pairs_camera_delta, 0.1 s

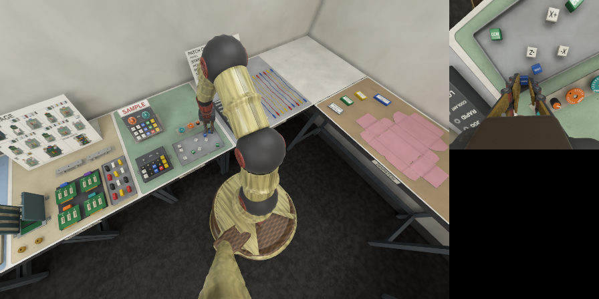R -100 -131 1025, 0 45 89, -100 2 -1, 19. Camera 885, 0 -45 -89

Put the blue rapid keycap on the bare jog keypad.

position x=+0 y=-2 z=-4 grip=-6
